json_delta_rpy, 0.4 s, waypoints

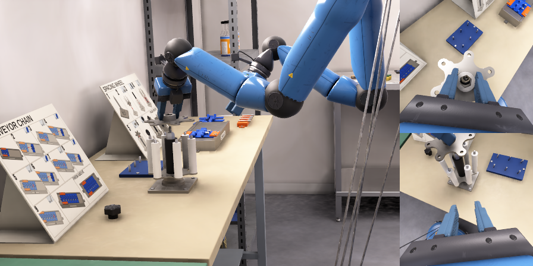R 437 -198 209, 54 33 -78, 53 -85 0, 36. L 608 -73 221, 30 -50 -81, -85 -52 0, 36. Base. Camera 145 1692 517, 20 -96 -19, -98 -20 -5

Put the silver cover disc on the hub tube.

{"right": {"position": {"x": -0.4, "y": 0.5, "z": 0.2}}, "left": {"position": {"x": 0.9, "y": -11.1, "z": -8.0}, "rotation": {"roll": -0.4, "pitch": -0.3, "yaw": -1.3}, "grip": 0.28}, "base": {"forward": 0.1, "left": 0.0, "turn_left": 0.0}}
